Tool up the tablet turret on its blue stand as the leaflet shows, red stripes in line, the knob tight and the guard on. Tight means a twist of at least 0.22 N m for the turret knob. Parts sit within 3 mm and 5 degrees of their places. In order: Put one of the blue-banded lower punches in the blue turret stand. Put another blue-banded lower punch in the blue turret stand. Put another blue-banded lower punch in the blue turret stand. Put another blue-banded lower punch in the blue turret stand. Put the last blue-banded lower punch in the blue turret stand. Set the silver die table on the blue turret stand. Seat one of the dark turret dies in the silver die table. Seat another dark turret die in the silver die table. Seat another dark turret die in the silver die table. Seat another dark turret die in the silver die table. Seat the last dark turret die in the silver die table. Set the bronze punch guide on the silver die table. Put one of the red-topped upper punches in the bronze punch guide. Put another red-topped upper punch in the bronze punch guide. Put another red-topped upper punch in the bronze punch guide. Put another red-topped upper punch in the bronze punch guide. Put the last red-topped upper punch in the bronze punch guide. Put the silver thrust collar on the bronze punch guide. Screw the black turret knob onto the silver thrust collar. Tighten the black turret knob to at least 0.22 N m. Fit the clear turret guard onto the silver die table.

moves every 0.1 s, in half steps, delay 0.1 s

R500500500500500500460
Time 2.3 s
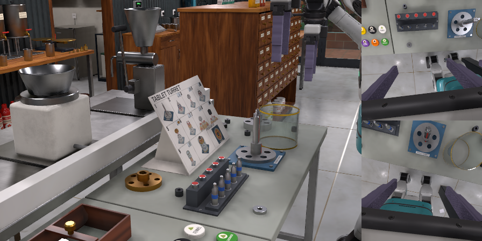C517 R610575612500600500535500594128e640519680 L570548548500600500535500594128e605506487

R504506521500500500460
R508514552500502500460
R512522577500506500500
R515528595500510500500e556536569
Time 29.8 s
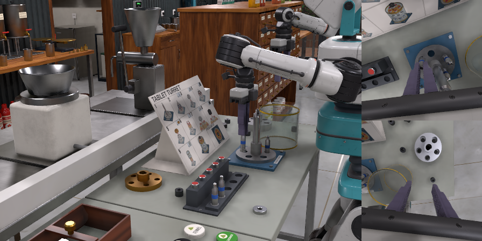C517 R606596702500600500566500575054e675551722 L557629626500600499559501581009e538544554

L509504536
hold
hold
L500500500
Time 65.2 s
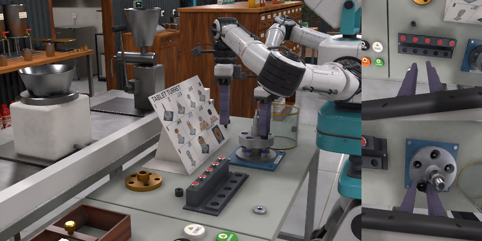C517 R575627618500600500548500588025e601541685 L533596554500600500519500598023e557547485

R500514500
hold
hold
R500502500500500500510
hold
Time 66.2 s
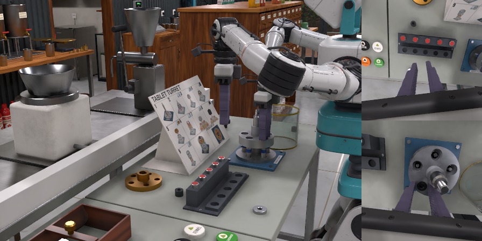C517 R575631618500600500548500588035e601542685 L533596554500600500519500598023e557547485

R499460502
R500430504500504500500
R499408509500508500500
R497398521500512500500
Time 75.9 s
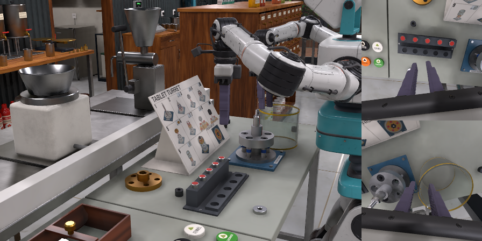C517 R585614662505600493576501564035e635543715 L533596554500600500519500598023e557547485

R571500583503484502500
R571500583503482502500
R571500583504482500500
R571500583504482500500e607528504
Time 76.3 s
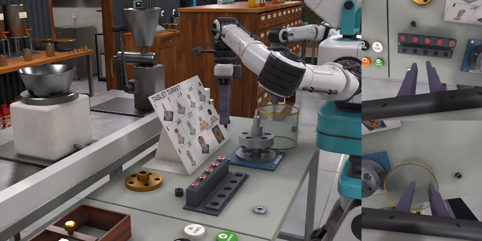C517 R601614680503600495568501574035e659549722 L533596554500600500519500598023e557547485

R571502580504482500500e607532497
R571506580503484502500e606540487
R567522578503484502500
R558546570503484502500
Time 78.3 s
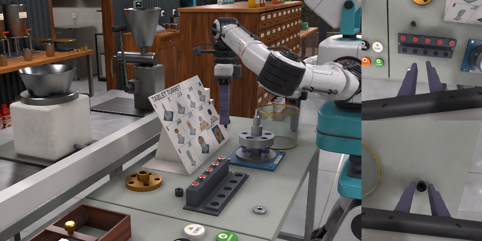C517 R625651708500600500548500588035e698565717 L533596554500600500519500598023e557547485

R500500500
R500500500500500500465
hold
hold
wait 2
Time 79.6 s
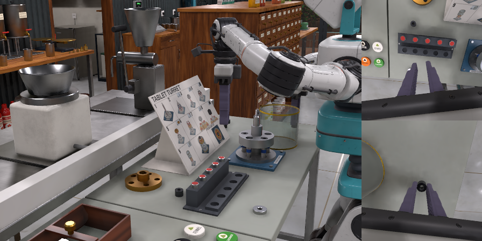C517 R625644708500600500548500588024e699565716 L533596554500600500519500598023e557547485

R490396485
R487398476501498498500
R479406462
R470420445
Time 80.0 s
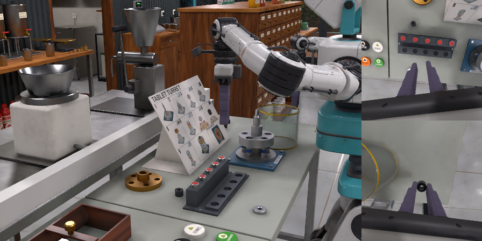C517 R623622705499600501547500588024e697563717 L533596554500600500519500598023e557547485

R460446427498498499500e425456520
R451472414498496499500e416446519
R447488410
R447496405
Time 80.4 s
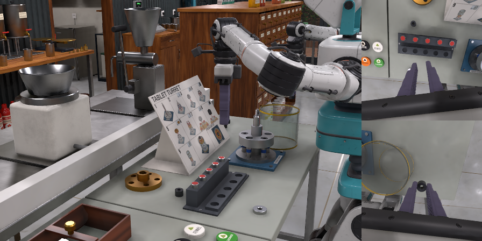C517 R615609690500600501546499589024e681554722 L533596554500600499519501598023e557547485

R446498404497498501500
R446498404
R446498404497498501500e387456474
R446498404e389456463
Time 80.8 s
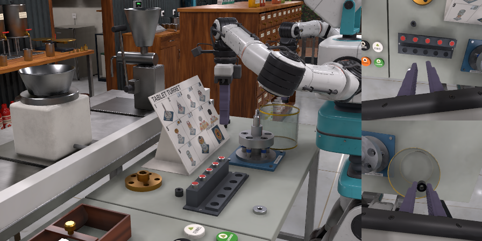C517 R603608670501600501544499590024e656544721 L533596554500600499519501598023e557547485

R446498404498498503500e392464454
R446498404498498503500e397474447
R445504406497498501500e402482441
R445516409497498501500e408490435
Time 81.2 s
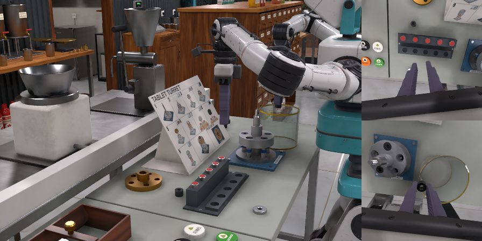C517 R592608649500600501543499590024e632536711 L533596554500600499519501598023e557547485

R453542420
R464566436499498502500
R477574460
R489566484
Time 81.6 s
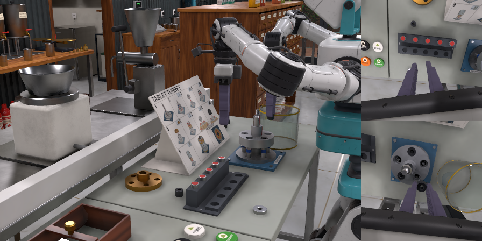C517 R582616632501600501542498591024e613537698 L533596554500600500519500598023e557547485

R496540495
R498514499
hold
hold
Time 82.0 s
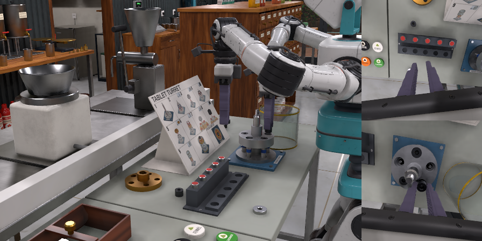C517 R581625630500600501542499591024e610541696 L533596554500600500519500598023e557547485

R499510502
R499522502497500501500
R500528500
R500526500
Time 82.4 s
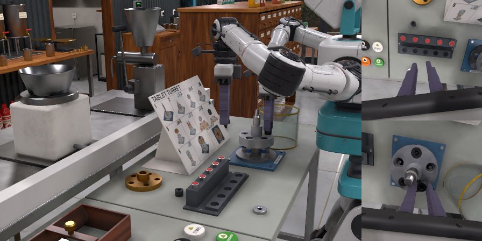C517 R580628630500600500542500591024e610543697 L533596554500600500519500598023e557547485

R500514500
R500504500
hold
hold
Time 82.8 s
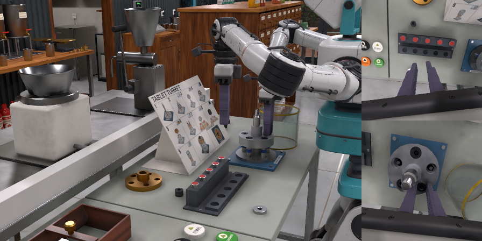C517 R580631630500600500542500591024e609545697 L533596554500600500519500598023e557547485

R500502500500500500511
hold
hold
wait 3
R502488501e504486500
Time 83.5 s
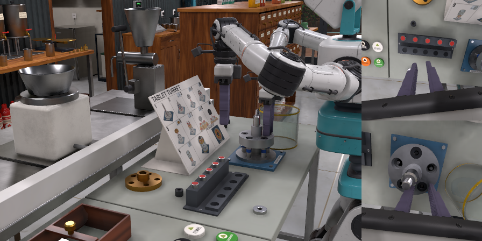C517 R580631630500600500542500591035e609545697 L533596554500600500519500598023e557547485

R502464501
R498434503
R498408508500502500500
R497400521500504500500
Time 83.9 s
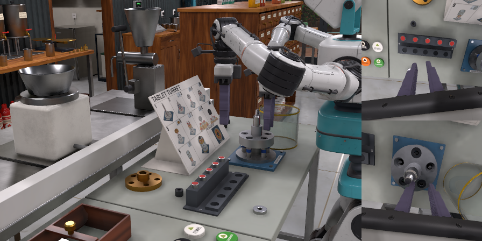C517 R580623630500600500542501591035e611540697 L533596554500600500519500598023e557547485

R492408540500506500500
R486436562501508498500e543480529
R480476584501508498500e546500537
R475510595500510500500e544522543
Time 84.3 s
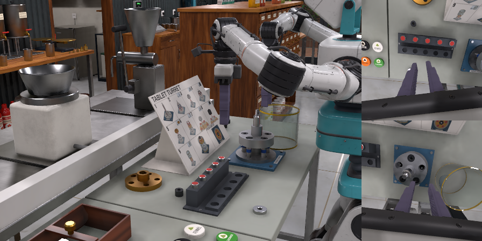C517 R579604639499600500546501589035e620533702 L533596554500600500519500598023e557547485

R475530599500510500500e542532542
R478538599501510498500e538532537
R478540599501510498500e535528531
R476540598502510501500e533528527
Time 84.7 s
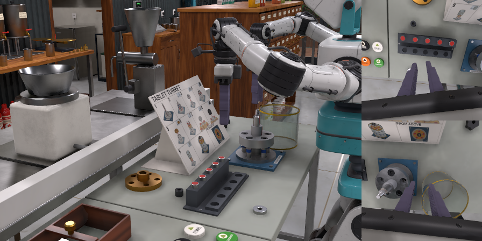C517 R574609660500600499552501585035e629539711 L533596554500600500519500598023e557547485

R476540598502510501500
R476538598502508501500
R478538599502508501500
R478538599502510501500
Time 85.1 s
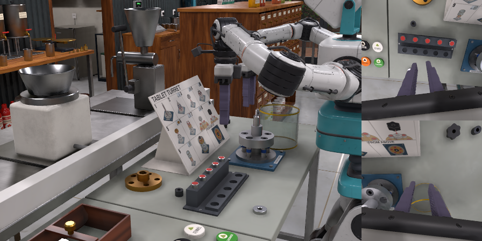C517 R569618681500600499558501582035e635546716 L533596554500600500519500598023e557547485

R475538599502510501500
R476540598502510501500
R476540598502510501500
R476538598502510501500
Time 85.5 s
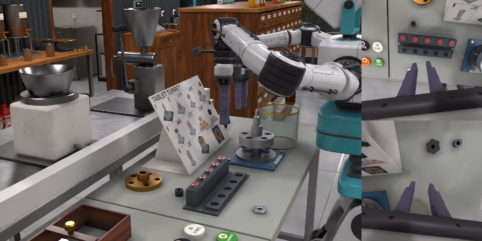C517 R564626703500600499564501577035e637552718 L533596554500600500519500598023e557547485

R474538597502508501500e481516493
R474538597502508501500
R473538598502506501500
R477534589502504501500
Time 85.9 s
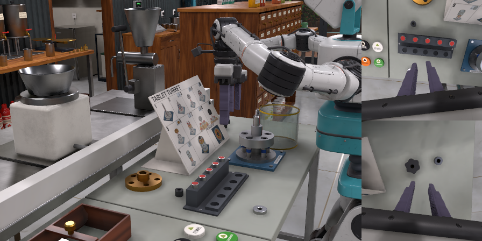C517 R559635725500600499569500573035e633557717 L533596554500600500519500598023e557547485

R479530574
R483520551
R489508522
hold
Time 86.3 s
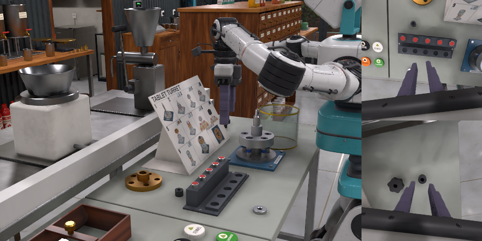C517 R556641741501600499570500571035e623563712 L533596554500600500519500598023e557547485

hold
hold
hold
R500524500
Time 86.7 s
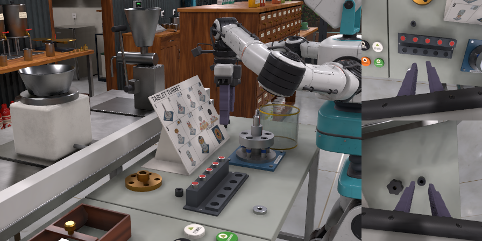C517 R555642742500600500570500571035e623563711 L533596554500600500519500598023e557547485

R498548499
R498548499
R497534501
R499518502
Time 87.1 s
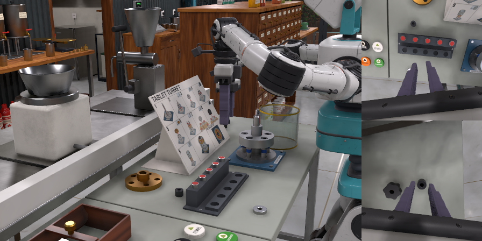C517 R555649742500600499570500571035e621567710 L533596554500600500519500598023e557547485

R498506499502500501500
hold
hold
R502498501500500500465
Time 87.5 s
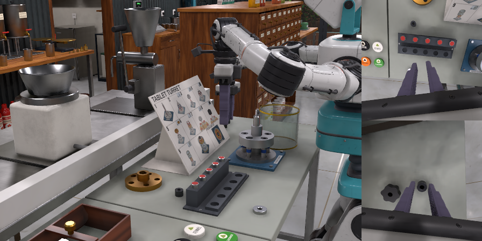C517 R554651742500600500570500571035e621568710 L533596554500600500519500598023e557547485

hold
R500500500
hold
hold
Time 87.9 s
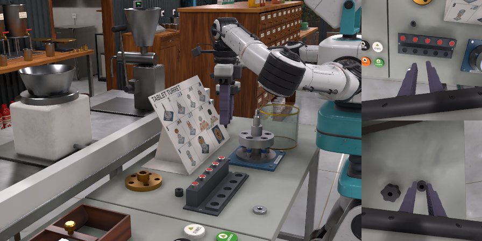C517 R555651742500600500570500571024e621568710 L533596554500600500519500598023e557547485

hold
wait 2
R504478481
R507458457500502500500
R511452432500504500500
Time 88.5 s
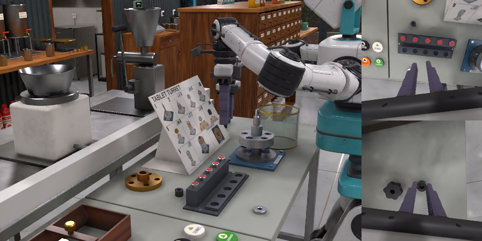C517 R555648739500600501570500571024e623567712 L532596554500600500519500598023e557547485

R515462409497506501500
R518470396497510501500
R519472395498512499500e523470509
R517474394498512499500e512470503
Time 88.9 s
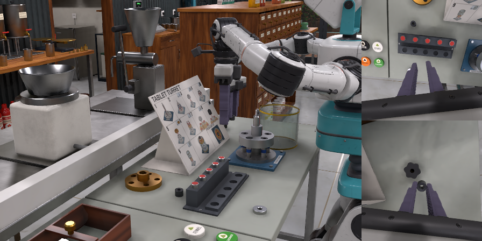C517 R558640719499600501574500567024e632559717 L533596554500600500519500598023e557547485

R517474394497512498500
R517474394497512498500
R516474393498512499500
R516474393498514499500
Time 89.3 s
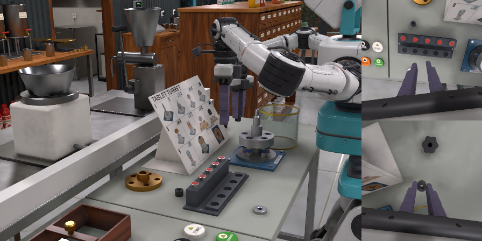C517 R562634696499600500580501560024e634554717 L533596554500600500519500598023e557547485

R517474394498514499500
R516474395498512499500
R516474395498512499500e464472474
R517474394498512499500
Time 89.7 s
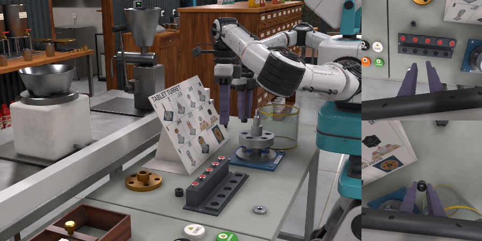C517 R565629673499600500586500552024e629550714 L533596554500600500519500598023e557547485

R517474394498512499500
R516478395500510500500
R517484398500508500500
R515498418
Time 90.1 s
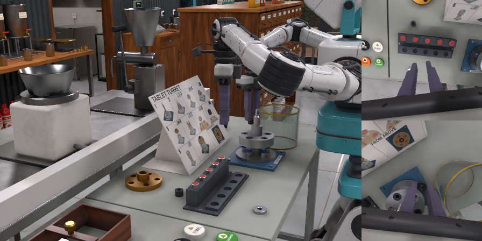C517 R569624650500600501590500544024e619544706 L533596554500600499519500598023e557547485

R510510441497502501500
R504512470
R501504491
hold
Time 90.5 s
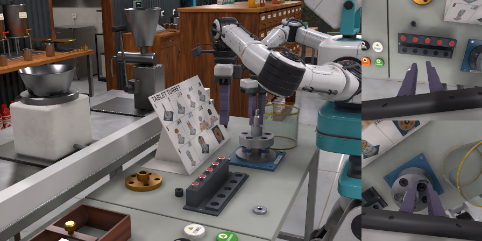C517 R571625639499600500590500543024e612543700 L533596554500600500519500598023e557547485

R500500500
R500502500
R500512500
R500522500
R500526500
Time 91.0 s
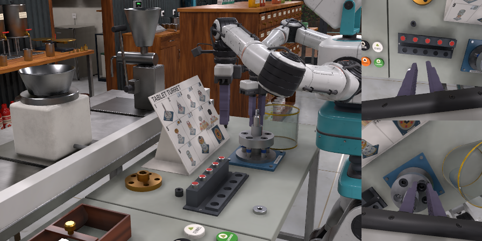C517 R571627639499600500590500543024e612544700 L533596554500600500519500598023e557547485

R500524500500500500500
R500516500
hold
hold
